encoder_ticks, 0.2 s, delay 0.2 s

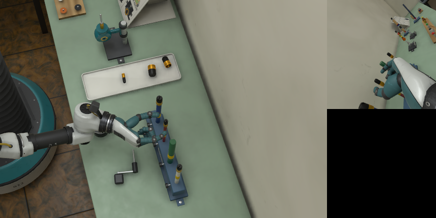R joints -10 56 83 -52 -40 -152, 495 -621 212, 99 -11 0, -11 -99 -5, 30, tips 15 16 124, 15 77 125, 7 43 74, -10 40 66, -21 39 59. Torso joints 305. Base. Camera 155 -1171 1708, 23 36 -91, 88 -47 4
1938,2683,2993,1461,1595,314,30,15,16,124,15,77,125,7,43,74,-10,40,66,-21,39,59,305,0,0,2048

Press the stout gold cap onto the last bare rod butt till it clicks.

1886,2710,3183,1756,1372,296,30,15,16,124,15,77,125,7,43,74,-10,40,66,-21,39,59,305,0,0,2048
